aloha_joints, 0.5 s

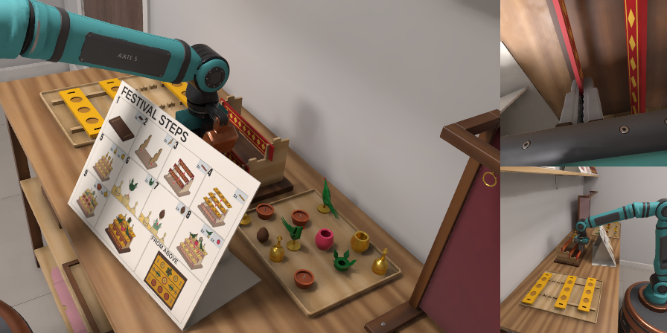R joints -22 9 102 0 68 92, 686 249 833, 0 1 -100, 94 33 0, 3. Base. Camera 520 -745 1543, 23 78 -59, 97 -21 10
[-0.378, 0.165, 1.781, 0.005, 1.190, 1.609, 0.03, 0.000, 0.000, 0.000]

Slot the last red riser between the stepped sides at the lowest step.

[-0.378, 0.173, 1.800, 0.005, 1.163, 1.609, 0.00, 0.000, 0.000, 0.000]
